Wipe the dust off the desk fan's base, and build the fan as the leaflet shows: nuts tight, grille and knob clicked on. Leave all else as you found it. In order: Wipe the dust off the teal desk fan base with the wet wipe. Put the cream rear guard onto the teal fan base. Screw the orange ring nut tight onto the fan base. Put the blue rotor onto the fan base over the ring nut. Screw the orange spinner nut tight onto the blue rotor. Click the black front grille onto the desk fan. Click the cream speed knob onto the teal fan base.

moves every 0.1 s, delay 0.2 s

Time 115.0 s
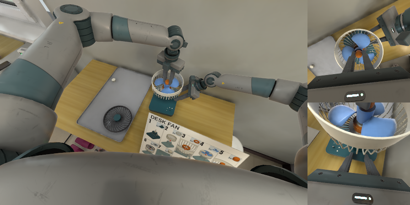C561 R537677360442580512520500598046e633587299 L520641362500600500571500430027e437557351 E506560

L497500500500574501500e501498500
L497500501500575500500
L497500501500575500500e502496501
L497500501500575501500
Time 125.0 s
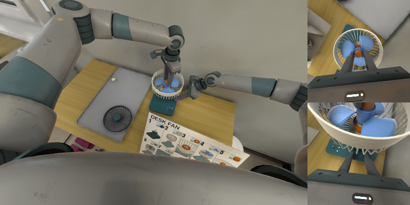C561 R537676360442580512520500598046e633587299 L520641362499600500464499593038e438554351 E506560

L499500500499434500500
L499500500500430500500
L499499500500428500500
L499500500500427500500e501501500
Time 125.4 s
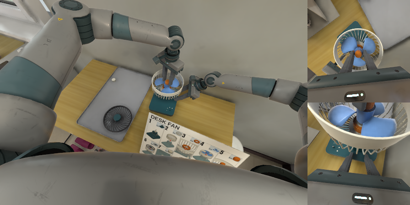C561 R537676360442580512520500598046e633587299 L520641362500600500425500567038e438554351 E506560

L499500500500427500500
L499500500500427500500
L499500500500427500500e501502500
L499500500500427500500
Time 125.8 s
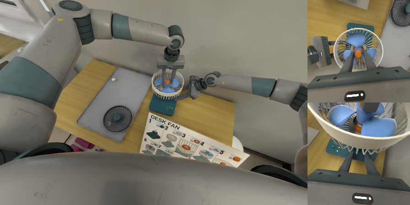C561 R537676360442580512520500598046e633587299 L520641362500600500400500492038e438554351 E506560

L499500501500427500500
L499500500500427500500e501502500
L499500501500427500500
L499500500500428500500
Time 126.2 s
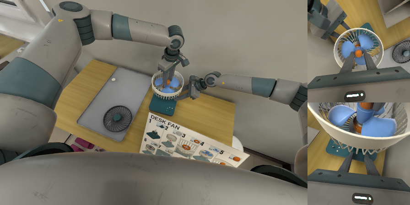C561 R537676360442580512520500598046e633587299 L520641362500600500437500422038e438555351 E506560

L499500500500428500500e501502500
L499500500500427500500
L499500501500427500500
L499500501500427500500e501502500
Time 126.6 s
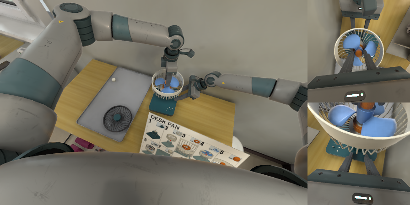C561 R537676360442580512520500598046e633587299 L520641362500600500512500401038e438556351 E506560

L499500501500427500500
L499500500500427500500
L499500500500427500500e501502500
L499500500500427500500
